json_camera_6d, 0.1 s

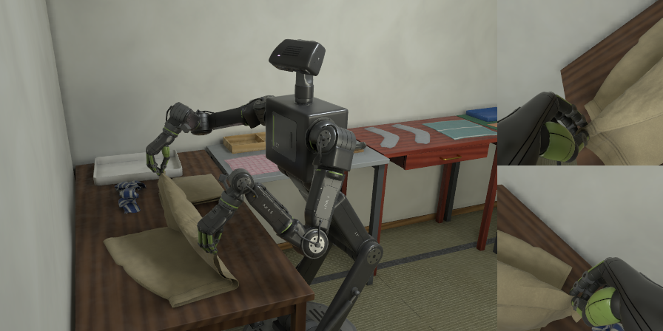R -320 19 1695, 5 92 38, -89 21 -39, 0, tips 17 46 122, 24 56 126, 4 54 124, -12 50 122, -28 51 109. L -107 243 1396, 7 91 40, 90 -24 38, 0, tips 17 -45 121, 23 -58 126, 4 -55 123, -12 -52 122, -28 -54 109. Base. Camera 899, -1 -93 -37
{"right": {"position": [-0.320, 0.019, 1.695], "rotation": [0.445, 0.320, -0.836, -0.894, 0.212, -0.395], "gripper": 0.000, "thumb": [0.017, 0.046, 0.122], "index": [0.024, 0.056, 0.126], "middle": [0.004, 0.054, 0.124], "ring": [-0.012, 0.050, 0.122], "little": [-0.028, 0.051, 0.109]}, "left": {"position": [-0.107, 0.243, 1.396], "rotation": [-0.439, -0.332, 0.835, 0.896, -0.235, 0.377], "gripper": 0.000, "thumb": [0.017, -0.045, 0.121], "index": [0.023, -0.058, 0.126], "middle": [0.004, -0.055, 0.123], "ring": [-0.012, -0.052, 0.122], "little": [-0.028, -0.054, 0.109]}, "base": [0.000, 0.000, 0.000]}

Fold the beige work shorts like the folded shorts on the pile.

{"right": {"position": [-0.342, 0.037, 1.690], "rotation": [0.445, 0.318, -0.837, -0.894, 0.220, -0.391], "gripper": 0.000, "thumb": [0.018, 0.066, 0.111], "index": [0.020, 0.039, 0.119], "middle": [0.005, 0.048, 0.121], "ring": [-0.012, 0.050, 0.122], "little": [-0.027, 0.051, 0.109]}, "left": {"position": [-0.119, 0.254, 1.394], "rotation": [-0.439, -0.334, 0.834, 0.894, -0.254, 0.369], "gripper": 0.000, "thumb": [0.019, -0.065, 0.111], "index": [0.020, -0.041, 0.118], "middle": [0.004, -0.051, 0.121], "ring": [-0.012, -0.053, 0.122], "little": [-0.028, -0.054, 0.109]}, "base": [0.000, 0.000, 0.000]}
